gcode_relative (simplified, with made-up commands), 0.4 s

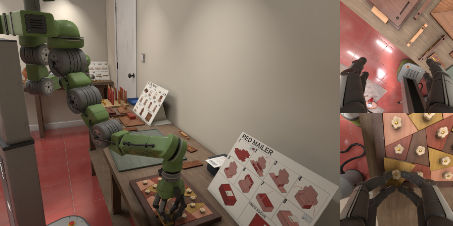R 176 -719 62, 0 0 -100, 95 -30 0, 16, tips 19 -16 146, 18 17 146, -18 10 144, -18 -10 144. L 459 461 210, 0 0 -100, 34 -94 0, 126, tips 18 74 147, 18 -74 147, -18 -74 147, -18 74 147. Base. Camera -303 -1172 640, 68 67 -30, 71 -70 4

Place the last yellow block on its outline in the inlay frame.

T1 G91 G1 X0.8 Y-0.5 Z-9.3 A0.0 B0.0 C0.0 S1.5
